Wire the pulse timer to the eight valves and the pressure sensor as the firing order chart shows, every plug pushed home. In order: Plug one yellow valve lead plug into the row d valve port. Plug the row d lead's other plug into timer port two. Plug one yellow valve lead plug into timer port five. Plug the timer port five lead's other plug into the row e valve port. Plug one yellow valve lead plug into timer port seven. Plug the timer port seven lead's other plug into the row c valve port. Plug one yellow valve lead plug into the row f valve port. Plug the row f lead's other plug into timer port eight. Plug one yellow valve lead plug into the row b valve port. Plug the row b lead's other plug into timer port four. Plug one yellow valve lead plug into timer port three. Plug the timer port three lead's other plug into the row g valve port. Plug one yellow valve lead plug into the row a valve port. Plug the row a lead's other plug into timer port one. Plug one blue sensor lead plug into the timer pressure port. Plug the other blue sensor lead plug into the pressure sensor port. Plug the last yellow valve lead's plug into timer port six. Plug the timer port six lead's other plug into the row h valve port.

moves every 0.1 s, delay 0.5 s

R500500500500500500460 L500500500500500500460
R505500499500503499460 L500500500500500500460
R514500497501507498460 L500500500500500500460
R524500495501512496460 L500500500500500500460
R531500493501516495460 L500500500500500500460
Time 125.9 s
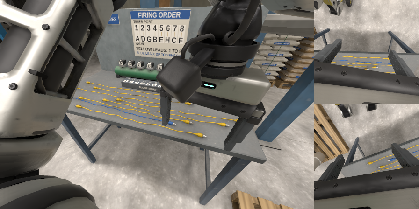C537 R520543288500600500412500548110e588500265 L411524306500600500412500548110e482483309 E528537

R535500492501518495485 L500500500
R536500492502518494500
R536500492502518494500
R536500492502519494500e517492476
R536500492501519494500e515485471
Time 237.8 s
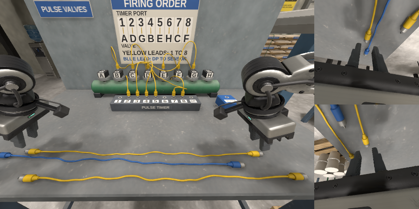C532 R577565306542591500501500600026e613499269 L406565308457590500499500400026e380511255 E500532

R502516500 L498515500e498509500
R500508500 L500507500
R500503500 L500503500
hold
R500500500500500500474 L500500500500500499474
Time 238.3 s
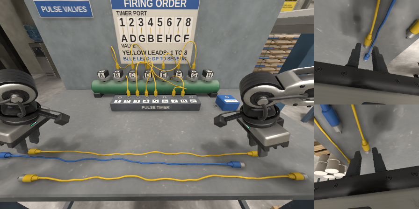C532 R579574306542591499501500600026e615504270 L403574308458591500499500400026e378517255 E500532

hold
L500500500500500500500
hold
hold
hold
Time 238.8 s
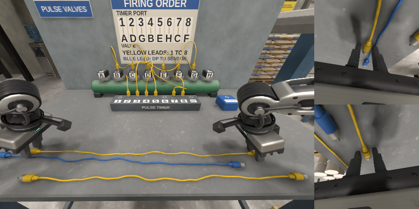C532 R580578306542591499502500600026e616506272 L402578308458591500499500400022e377520255 E500532

R499486502501500501500 L500488502
R496473505501501502500 L499475505502499498500
R489465513503503505500 L497466513505495494500
R482463522506506509500 L495465522507492491500
R477465529507508512500 L494467528508491490500
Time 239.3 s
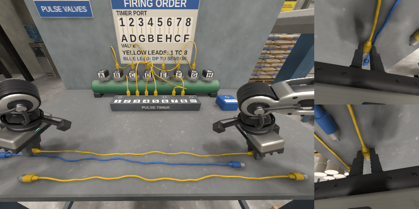C532 R580578306542591499501500600016e616506272 L402578308458591500499500400016e377520255 E500532

R475470532508508513500 L494469531510490489500
R475472533509508513500 L493471532511490488500e504490504
R475472532509508513500 L493472532511490488500e504489504
R474471532509508513500 L493471532511490488500
R474472533509508513500e486490508 L493471532510490488500
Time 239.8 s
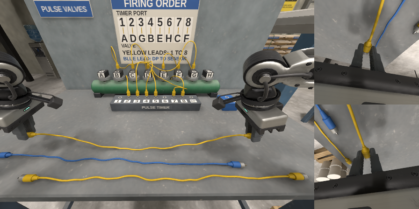C532 R574563313533594503508494600016e615502270 L401563315467594504508507401016e377518254 E500532

R475472533508508513500 L493471532510489488500
R475470533509508513500 L494471532511489488500
R475470533509508513500 L493471532511490488500
R475471533509508513500 L493471532511490488500
R475471534509509513500 L493470532510490488500
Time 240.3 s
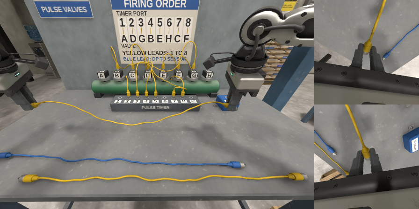C532 R559546332509598516528482595016e607496275 L397546333488597519532522408016e380512257 E500532

R475471535509509513500 L493471532510489489500
R475474536509508513500 L492474532511489489500
R476477538509508514500e480497512 L492477531511490488500
R476479541509508514500 L492480529511490488500
R476482544509508513500 L492482528511489488500
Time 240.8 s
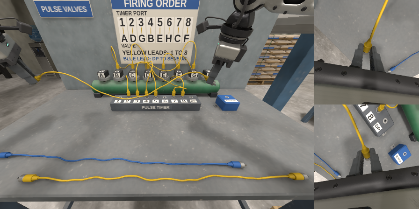C532 R547531348491595529544478587016e601494279 L393532349503594535552528420016e383508262 E500532

R476485546509508513500 L492484528510489488500
R476488547509509513500 L492487528510490488500
R473491545509509513500 L496488529511490488500
R467494540510508513500 L501490529511489488500
R459499530509508512500 L510492529510490489500e506499508
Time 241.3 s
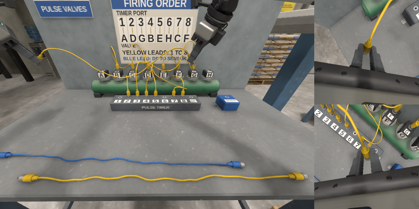C532 R534518368474585546563479575016e590492286 L389519365514583554573528437016e389505271 E500532

R452504520508507511500 L518493529509491490500e506501508
R448510508507506509500 L525495527507493492500e507503507
R447514500506505507500 L530499524506494493500e505502507
R447516495505504506500 L532499523506495494500e506500506
R447515493504504506500 L531500522505495494500
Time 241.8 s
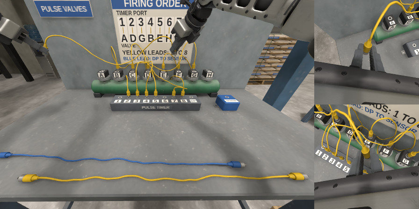C532 R518513391464569563578485561016e573497296 L388512380519567571589519458016e394505277 E500532

R448516493504504507500 L532500522505495494500
R448516493504504507500 L532500522505495494500
R449518492504504506500 L531501522505495494500
R452521492504504506500 L529505522505495495500
R459529489504503505500 L525513521505496496500
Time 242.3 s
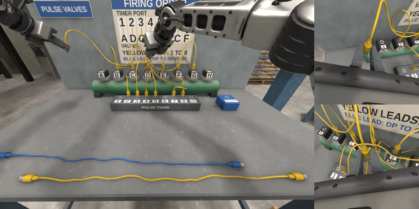C532 R490520393462556573585491552016e559498299 L402511394518555581595511471016e398506282 E500532

R467537486503502504500e480516502 L520521520504497496500
R478545484502502503500e495523508 L513530517502498497500
R488548484e504526512 L507535514501499499500
R495541486e506520509 L503533510
R499531489500500501500 L501526506
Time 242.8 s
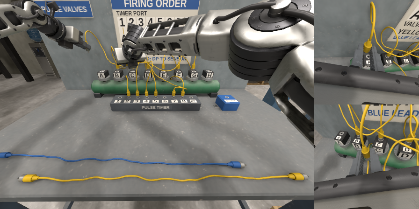C532 R464530389461546580589498545016e541501298 L418512406516546587598503480016e405506288 E500532

R501518493 L499514503
L499504501
L500500500
hold
hold
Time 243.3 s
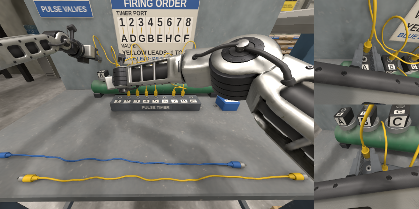C532 R455553381461543582590500543016e537512301 L424529414515543589599500483016e408514293 E500532

hold
hold
R497507500 L503506499
R495513499 L505511499500499499500
R496515499 L503513499
R499512500 L501512499
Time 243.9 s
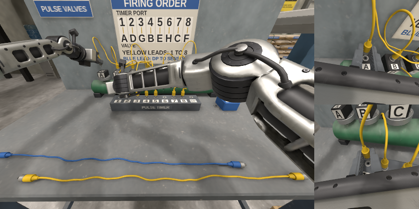C532 R455555380461543581590500543016e538512301 L423531414515543589599500483016e408514294 E500532

R500511500 L500511500
R500511500 L500511500
R500513500500500500500 L500513500
R500516500 L500516500
R500518501 L500519500
